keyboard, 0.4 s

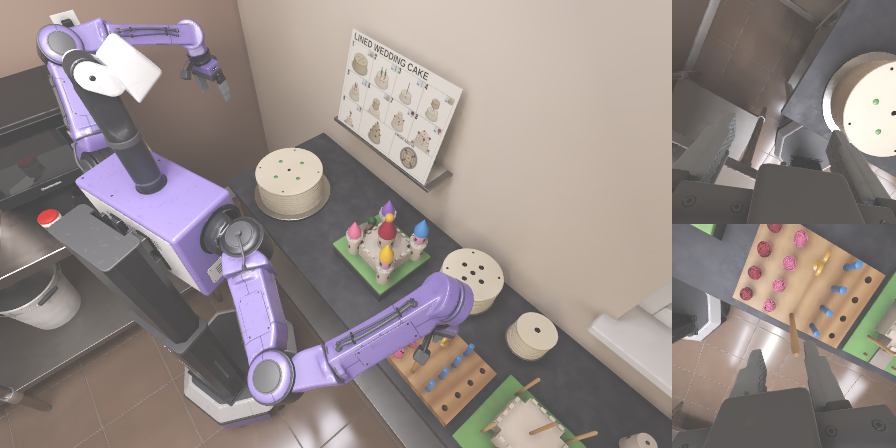R 183 796 310, 2 99 10, 97 1 -26, 40. L -428 719 1141, 7 99 12, 85 0 -53, 94. Base. Camera 1073, -1 79 61, 100 2 0

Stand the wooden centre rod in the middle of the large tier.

R> d2 f4 s5
